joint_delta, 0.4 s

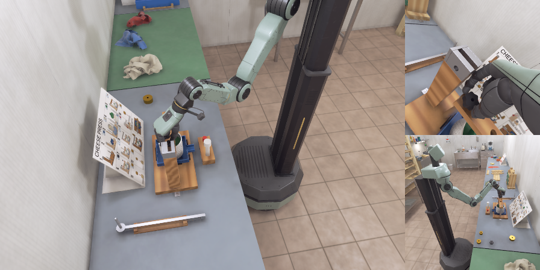R joints -45 36 92 -11 -92 13, 581 466 1059, 1 0 -100, 89 46 0, 7, tips -2 37 148, 40 72 150, 8 54 83, -13 51 75. Torso joints 698. Base. Camera 436 1217 1969, 1 -66 -75, -100 2 -3

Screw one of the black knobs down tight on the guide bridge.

R500500500500500500493t511507500i493493498m500500500r500500500
